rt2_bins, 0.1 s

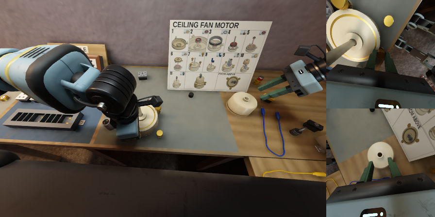R 521 -371 933, 12 49 -86, 97 -24 0, 40. L 342 108 890, 0 0 -100, -97 -23 0, 23. Base. Camera 201 4 1250, 57 4 -82, 6 -100 0

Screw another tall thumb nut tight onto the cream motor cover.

0 128 128 128 128 128 128 161 128 128 128 128 128 128 254 128 128 128
